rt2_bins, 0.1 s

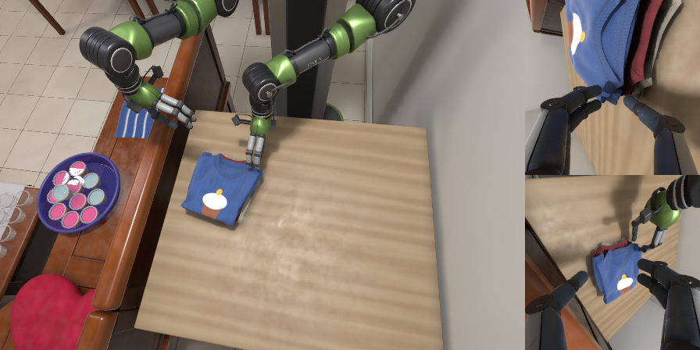R 410 -271 950, 8 57 -82, 11 81 58, 69, tips 0 -44 145, 12 42 146, -12 42 146. L 439 -69 827, 76 -4 -64, -64 4 -77, 30, tips 0 24 145, 12 -23 146, -12 -22 146. Camera 754 80 1559, -35 -15 -92, -20 98 -9

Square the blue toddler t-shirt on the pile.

0 128 128 128 128 128 128 115 128 128 128 128 128 128 128 128 128 128 128 128 128 128 128 195 128 128 128 128 128 128 128 128 128
